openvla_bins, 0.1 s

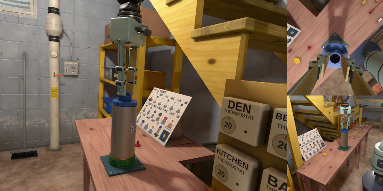R -66 -27 684, -7 99 15, -49 10 -86, 39. Camera 386, 7 -99 -15

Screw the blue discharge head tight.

128 128 128 126 159 133 41
